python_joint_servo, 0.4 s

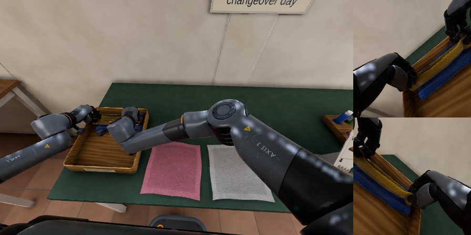R joints 82 -3 -103 71 25 -69 112, 546 258 81, 30 5 -95, 94 14 31, 3, tips 18 41 122, 25 61 125, 6 61 125, -13 54 121. L joints -16 79 -16 109 20 -17 56, 537 436 88, 30 -2 -95, -95 6 -30, 1, tips 17 -42 122, 25 -60 125, 6 -59 125, -13 -53 121. Torso joints 697. Base. Head 4 50. Camera 127 6 628, 64 5 -77, 7 -100 0
right.servo_j([1.427, -0.060, -1.805, 1.231, 0.429, -1.205, 1.961])
right.gripper.move(0.003)
right.move_thumb(0.018, 0.041, 0.122)
right.move_index(0.025, 0.061, 0.125)
right.move_middle(0.006, 0.061, 0.125)
right.move_ring(-0.013, 0.054, 0.121)
left.servo_j([-0.279, 1.371, -0.274, 1.907, 0.344, -0.298, 0.982])
left.gripper.move(0.001)
left.move_thumb(0.017, -0.042, 0.122)
left.move_index(0.025, -0.060, 0.125)
left.move_middle(0.006, -0.059, 0.125)
left.move_ring(-0.013, -0.053, 0.121)
torso.move(0.697)
base.move(0.000, 0.000, 0.000)
head.move(0.072, 0.873)

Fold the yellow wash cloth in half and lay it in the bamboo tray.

right.servo_j([1.428, -0.055, -1.800, 1.251, 0.426, -1.221, 1.963])
right.gripper.move(0.019)
right.move_thumb(0.017, 0.026, 0.124)
right.move_index(0.025, 0.065, 0.125)
right.move_middle(0.006, 0.066, 0.125)
right.move_ring(-0.014, 0.065, 0.121)
left.servo_j([-0.312, 1.373, -0.248, 1.921, 0.336, -0.296, 0.987])
left.gripper.move(0.019)
left.move_thumb(0.017, -0.026, 0.123)
left.move_index(0.026, -0.065, 0.124)
left.move_middle(0.006, -0.066, 0.124)
left.move_ring(-0.014, -0.064, 0.121)
head.move(0.073, 0.873)
